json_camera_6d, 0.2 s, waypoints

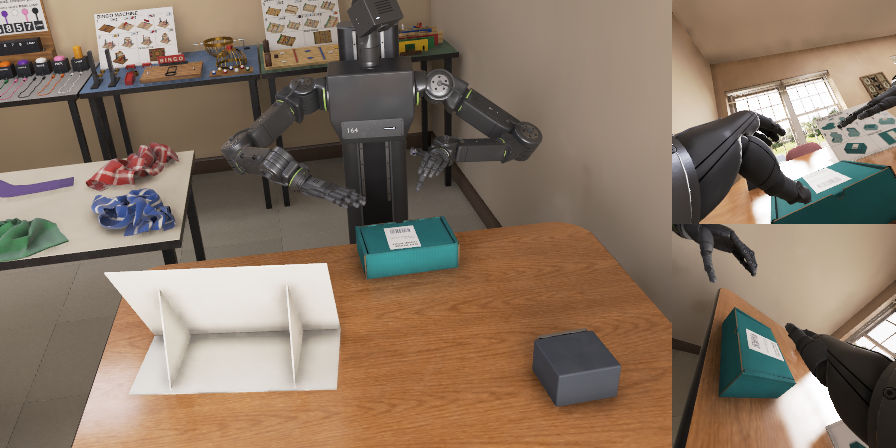R 7 -24 1732, 42 87 26, 79 -20 -58, 25, tips 47 87 63, 22 120 82, 4 129 85, -15 122 82, -33 103 71. L 223 -117 1799, -44 80 -41, -2 44 90, 74, tips 13 4 104, 18 -83 106, 3 -83 105, -11 -83 103, -23 -81 89. Base. Camera 1666, -8 -88 -47
{"right": {"position": [0.007, -0.024, 1.732], "rotation": [0.458, -0.446, 0.769, 0.785, -0.202, -0.585], "gripper": 0.025, "thumb": [0.047, 0.087, 0.063], "index": [0.022, 0.120, 0.082], "middle": [0.004, 0.129, 0.085], "ring": [-0.015, 0.122, 0.082], "little": [-0.033, 0.103, 0.071]}, "left": {"position": [0.223, -0.117, 1.799], "rotation": [-0.900, -0.398, 0.178, -0.019, 0.443, 0.896], "gripper": 0.074, "thumb": [0.013, 0.004, 0.104], "index": [0.018, -0.083, 0.106], "middle": [0.003, -0.083, 0.105], "ring": [-0.011, -0.083, 0.103], "little": [-0.023, -0.081, 0.089]}, "base": [0.000, 0.000, 0.000]}

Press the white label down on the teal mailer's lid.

{"right": {"position": [-0.017, -0.032, 1.737], "rotation": [0.457, -0.448, 0.768, 0.786, -0.201, -0.585], "gripper": 0.025, "thumb": [0.046, 0.087, 0.063], "index": [0.023, 0.120, 0.082], "middle": [0.004, 0.129, 0.085], "ring": [-0.015, 0.122, 0.082], "little": [-0.033, 0.102, 0.072]}, "left": {"position": [0.244, -0.124, 1.797], "rotation": [-0.900, -0.399, 0.177, -0.020, 0.443, 0.896], "gripper": 0.081, "thumb": [0.013, 0.010, 0.104], "index": [0.018, -0.089, 0.105], "middle": [0.003, -0.090, 0.105], "ring": [-0.011, -0.090, 0.103], "little": [-0.023, -0.088, 0.085]}, "base": [0.000, 0.000, 0.000]}
